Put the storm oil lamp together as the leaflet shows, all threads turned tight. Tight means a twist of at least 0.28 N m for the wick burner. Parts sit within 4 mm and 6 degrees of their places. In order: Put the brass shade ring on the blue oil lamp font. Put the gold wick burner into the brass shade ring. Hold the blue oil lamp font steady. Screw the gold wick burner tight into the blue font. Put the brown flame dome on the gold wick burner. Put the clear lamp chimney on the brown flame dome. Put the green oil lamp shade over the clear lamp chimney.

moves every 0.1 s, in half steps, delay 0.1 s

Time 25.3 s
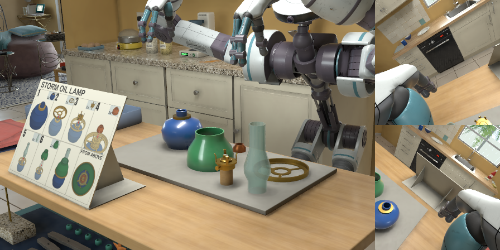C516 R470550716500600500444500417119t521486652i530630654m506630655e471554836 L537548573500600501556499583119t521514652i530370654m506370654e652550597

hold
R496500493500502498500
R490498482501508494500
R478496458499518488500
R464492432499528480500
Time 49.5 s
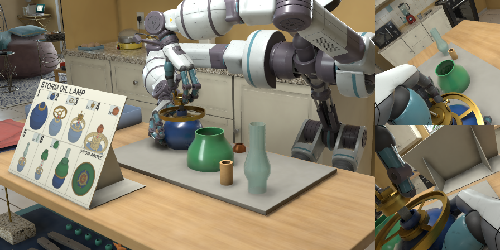C516 R484625662558545432424500435119t521482649i530637651m506626655e462583829 L490594659501600500433500574050t522477654i534407655m509406654e576527643

L502524502500500500500e497524486
Rt501513503i498481506 L500516500
L500510500
L500504500
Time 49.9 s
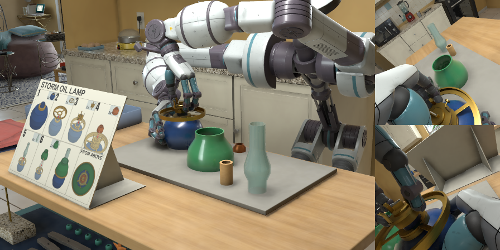C516 R484625662558545432424500435119t521481649i530637651m506626655e462583829 L490600660500600500433500574050t521477653i534407655m509406655e575532640

hold
hold
Rt502517504i499479506m501495500 L500500500500530502500t502481496i499510498m500510497e514510478
Rt502520504i499477506m501493500 L500498502498564502500t502477495i498512498m500511497e529516458
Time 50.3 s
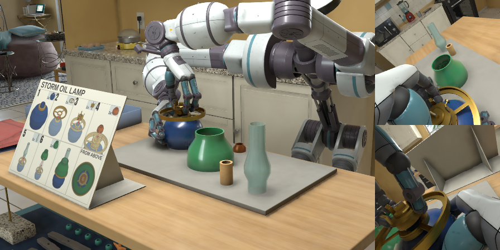C516 R484625662558545432424499435119t521481649i530636651m505626655e462583829 L490601660500600500433500574050t520477653i534407655m509406655e574532640

Rt501521504 L502498502498592502500m500512497
L502498502500606502500t503477495e569490443
L502496502500612502500
L502496502500612502500e591504430
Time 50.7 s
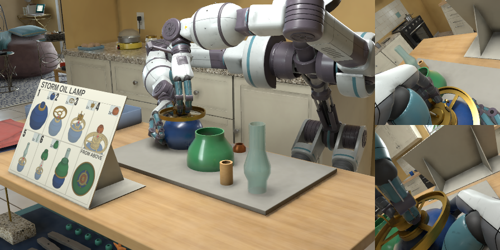C516 R484625662558545432424499435119t521481649i530636651m506625655e462583829 L490601660500600500486500599050t521476653i533407655m509406655e584533630

L502496500500612502500
L502496500500612502500e596536425
L504496499501606504500
L503496497503600503500e582560436
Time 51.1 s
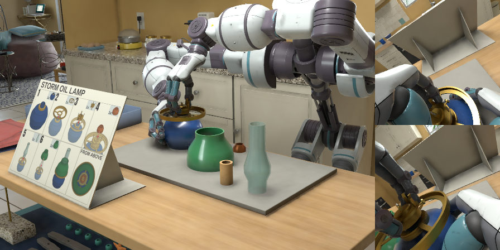C516 R484625662558545432424499435119t521481649i530636651m506625655e462583829 L491602660501600499571500571050t521477653i533407655m509406655e606539612

Ri498476507 L503496497502594502500
L502496498502588502500
L502496498502584502500e534564468
L501496496502580502500t500477495i499513498
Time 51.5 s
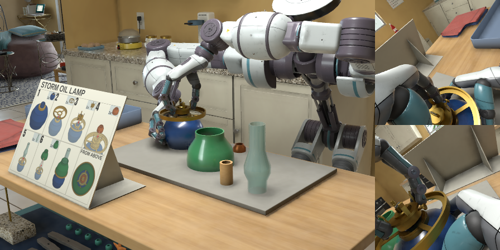C516 R484625662558545432424499435119t521481649i530634652m506625655e462583829 L491602660501600499598499519050t522476653i533406655m509407655e615549604

L501498496502578500500
L501498496504578499500
L501498496503580497500
L501500496502580498500e456566506
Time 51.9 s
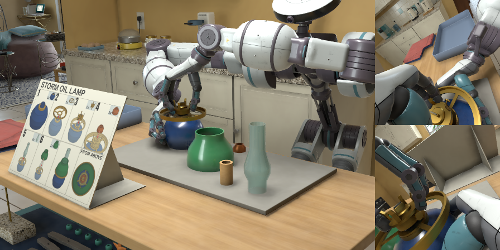C516 R485625662558545432424499435119t522481649i530634652m506625655e462583829 L491601660500600499592500461050t523476653i533406655m509406655e616563601

L500500498502582498500t498477495
L500500498501582496500e437534523
Re499494496 L500502498501570496500t499487498i499507499m500506499e442508526
L500502498499542496500t501499500i500501500m500501500
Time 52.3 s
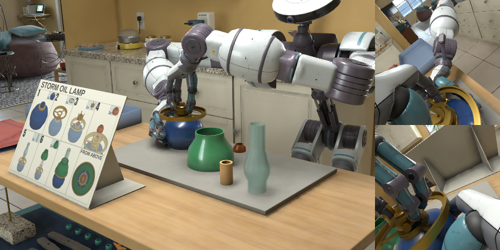C516 R485625662557545432424499435119t523481649i530634652m506625655e462583829 L491601659499600500549501413050t522476653i534406655m509406655e603575604

L502500498499518496500t501501500i500499500m500500499
Lt500501500m500500499
Lt499501500m500500499
Lt500502500i500501500
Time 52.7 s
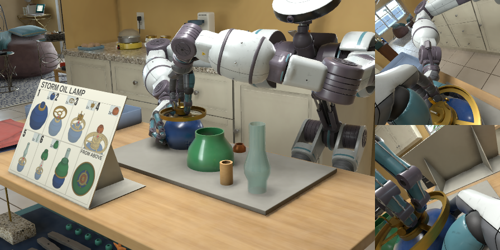C516 R485625662558545432424499435119t522481649i530634652m506625655e462582828 L491601659499600500537500407053t523477653i534403655m509404655e601575605

Lt500505500i500497500m500497500
Lt499507500i500496500m500495500
Lt499505500i499496499m500495500
L500500502502498498500m500498500
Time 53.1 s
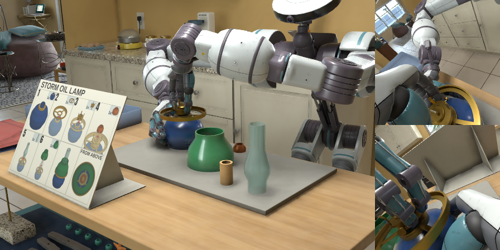C516 R485625662558545432424499435119t522481649i530634652m506625655e462583828 L491601659500600499537500407061t523481653i534400655m509401655e601574605

L501492504502478500500t499501500i500501500m500501500
L503480505500448500500e549468481
L505478505500426500500e566448477
Re497490495 L503486505500418502500e565436481
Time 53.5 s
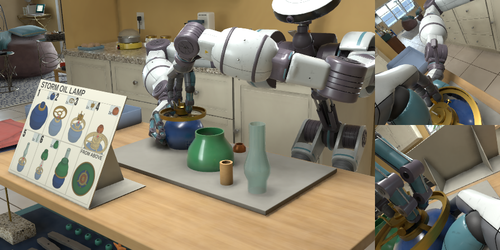C516 R485625662558545432424499435119t522481649i530634652m506625655e462584829 L491599660501600499559499419064t522484653i534399655m509399655e608568603

L501494504502418502500e559430490
L500496502502420502500
L500498502500420502500
L499498504501422504500e521416518
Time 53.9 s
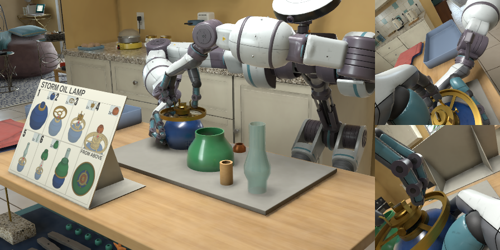C516 R485625662558545432424499435119t521481649i530634652m506625655e462582828 L492598660502600500591499459064t522484653i534400655m509400655e616557602

L499498504501422504500e507428521
L500500502500422502500e481472517
L498500500500418500500e455522508
L496500501500406500500e432524518
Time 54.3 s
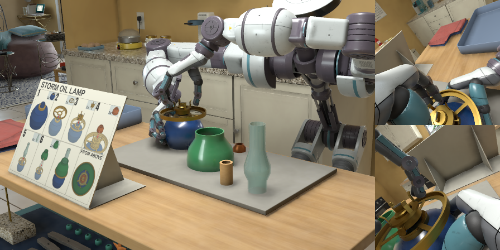C516 R485625662558545432424499435119t521481649i530634652m506625655e462583828 L492598660500600501599499514064t521484653i534400655m509400655e617545605

L496500501500396500500
L497500505498390498500
L497500503498388498500e404446573
L494500501498388498500e406440583
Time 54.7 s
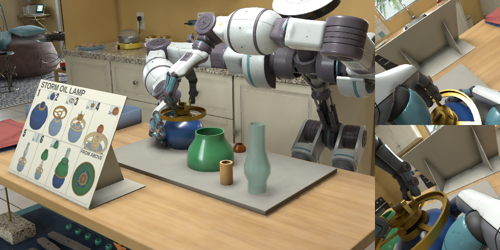C516 R485625662558545432424499435119t521481649i530634652m506625655e462582828 L491598660500600502557498582064t521484653i534400655m509400655e598542615

L496500499497388497500e411446586
L498500498497388497500e416462583
L498502498499390496500t500498500i500502500m500502500e422474580
L500506498499400496500t500495500i500505500m500505500e438482568
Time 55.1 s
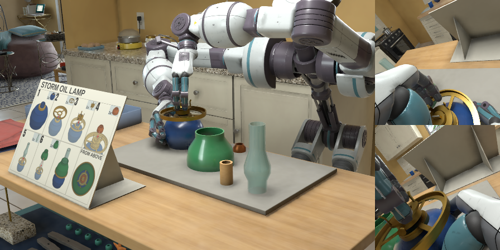C516 R485625662558545432424499435119t521481649i530634652m506625655e462583828 L490598660498600501480498598064t521484653i534400655m509400655e582534631

L500508498499414496500i500505500e450480561
L500512500497444497500t500496500i500505500m500505500e468490540
L500512500498474498500t500496500i500506500m501500500e480498521
Ri497478506m501494501 L500512500500492498500t500496500i500506500
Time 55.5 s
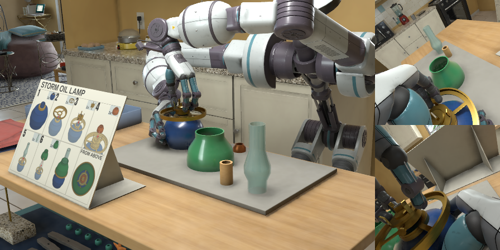C516 R485625662558545432424499435119t521481649i530634652m506625655e462583828 L490600660499600500434500575054t522479653i534405655m509404655e575532639

Lt500496500i500500499
Lt500498499i499502499m500503499
Lt500493499i499505499m499506499
Lt501488498i499509499m499508498
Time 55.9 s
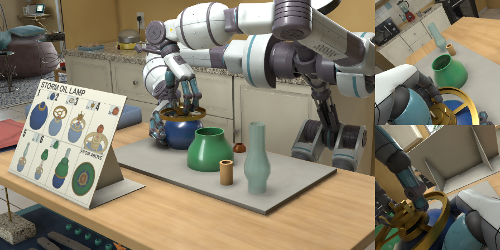C516 R485625662558545432424499435119t521481649i530635652m506625655e462583828 L490601659500600500433500574052t522477653i534406654m509404654e574532640

L500500502500506500500t501487498
L500502502500534500500m500508498e518504479
L500500502500566500500m500507499e531516458
L500500502500596502500i499508499
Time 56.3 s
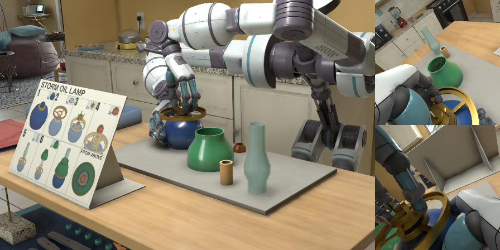C516 R485625663558545432424499435119t521481649i530635652m506625655e462583828 L490601660500600500452500588050t522477653i534407654m509405654e578534636

L501500504500614502500e573496436
L503498503498622502500
L504498501498622502500e599508424
Rt502520504 L504498501500620502500
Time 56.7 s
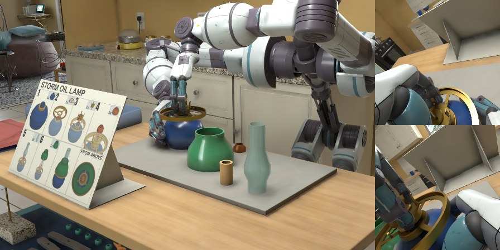C516 R485625663558545432424499435119t521481649i530635652m506625655e462582828 L490602660501600500534500594050t522477653i534407654m509405654e594534622

L504498499500616502500e601544421
L503498497500608502500
L506498499500600502500e580562438
L503498497502594502500
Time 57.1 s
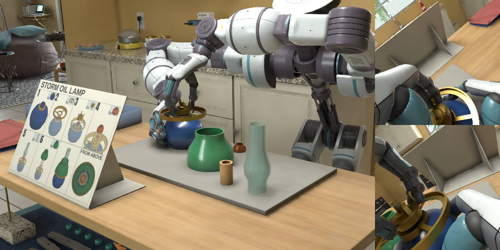C516 R485625663558545432424499435119t521481649i530635652m506625655e462583829 L491602661502600499591499542050t523477653i534407654m509405655e611544608

L503498495502586502500
L503498495502582502500e530564470
L503500495502578502500
L501500496502578502500t498487498
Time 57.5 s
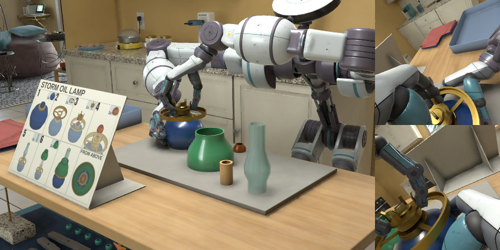C516 R485625662558545432424499435119t522481649i530635652m506625655e462583829 L492601661501600499599499483050t523477653i534407655m509405655e617557602

L501500496502578500500
L501502494502580500500
L499502496502582500500e453564509
L499502496502578498500t499491499i499506499m500505499
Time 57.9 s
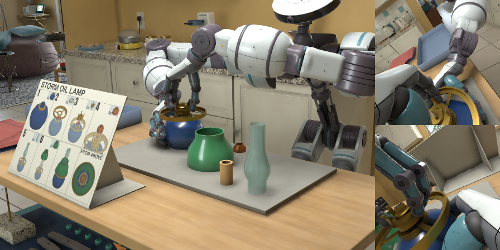C516 R485625662558545432424499435119t522481649i530635652m506625655e462583829 L492601660500600500578500437050t522477653i534407655m509405655e613569601

L500502498500554498500t500497500i500502500m500501500
L500502498500526498500t500501500i500499500m500499500
hold
Lt499501500i500499500m500499500
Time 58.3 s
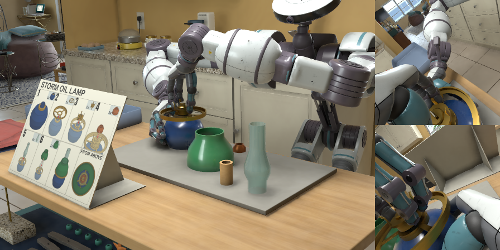C516 R485625662558545432424499435119t522481649i530635652m506625655e462583829 L492601660500600500553500415053t523478653i534406655m509404655e605576603

Lm500499500
Lt500503500i500497500m500497500
Lt500505500i500495500m500495500
Li499494500
Lt499503500i500497500m500499500
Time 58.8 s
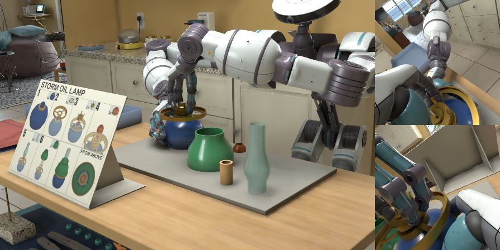C516 R485625662558545432424499435119t522481649i530635652m506625655e462583829 L492601660501600500553499416059t522481653i534402655m509401655e605576603

L500496500500492500500
L498484500500462500500i500501500e531464491
L498478502500432502500e550438486
L502482502500420502500e557430487
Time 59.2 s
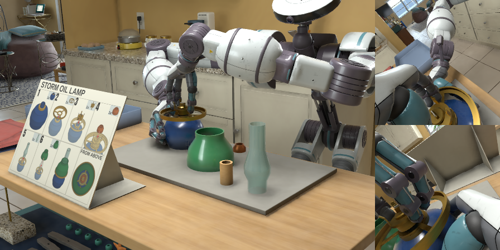C516 R485625662558545432424499435119t522481649i530634652m506625655e462582828 L491600660501600499568499426064t522483653i534400655m509400655e610569602

L502494502502418502500e551432490
L498498502500418502500
L498498502501420504500
L499496504501422504500
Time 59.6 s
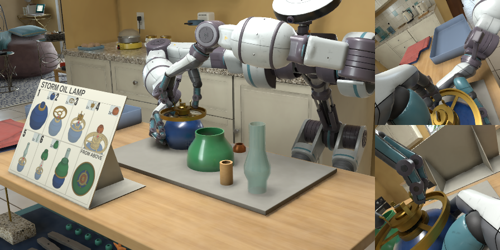C516 R485625662558545432424499435119t522481649i530634652m506625655e462583828 L491599660502600500597499477063t521484653i534400655m509400655e617554602

L500498502500420502500e481472515
L498500502500414500500e461484519
L497502503500410500500
Rt500520504i498477506 L497500503498404500500
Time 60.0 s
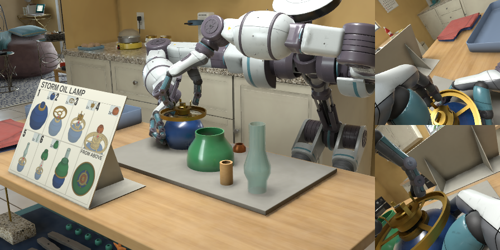C516 R485625662558545432424499435119t521481649i530634652m506625655e462583829 L491599660501600502593499536063t521484653i534400655m509400655e611548606

L497498503498396500500e420438562
L496500501498388498500
L496500501498382498500e399458579
L496504501499378496500e398474581
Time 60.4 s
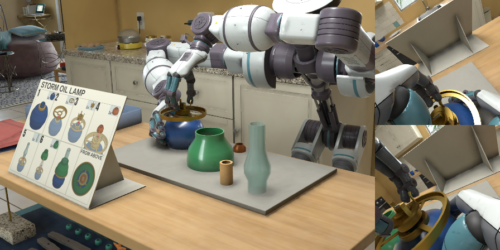C516 R485625662558545432424499435119t521480649i530635651m506625655e462582828 L491598660499600502551499586063t521484653i534400655m509400655e599540615

L496502499499378496500
L498504498499382496500t500497500i500503500m500503500e415488577
L500512498497396497500t500495500i500505500m500505500e436466578
L500512500497418497500i500505500m500505500e456462568
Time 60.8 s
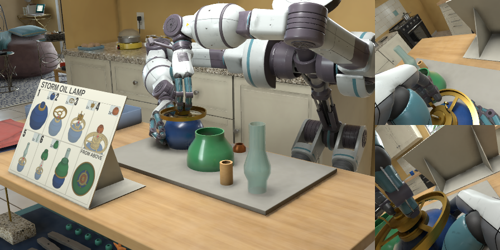C516 R485625662558545432424499435119t521480649i530635652m506624655e462582828 L490599660498600501459498591061t522482653i534401655m509401655e578535634

L500512500499452496500t500496500i500505500m500506500e473480541
L500510500500480498500t500496500i500505500m500501500
Li500501500
Lt500501500i500499500
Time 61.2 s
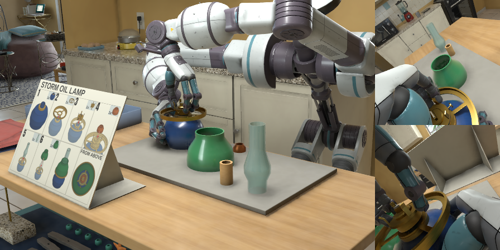C516 R485625662558545432424499435119t521480649i530635652m506624655e462582828 L490601659499600500433500574052t522478653i534407655m509404655e575532639

Lt500497500i500503500m500504499
Lt500492499i499507499m500507498
Rt502521505i497477506 Lt501486498i499509499m500509498
L500502500500512500500
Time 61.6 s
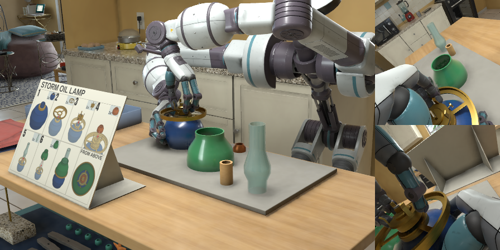C516 R485625662558545432424499435119t521480649i530635652m506624655e462582828 L490601659499600500433500574050t522476653i534407655m509404654e575532639

L500502502500542500500i499508499m500509499e517512474
L501500504500576500500t500487498e536516453
L500500502500602500500m500509498
L501498504500616500500e578494437
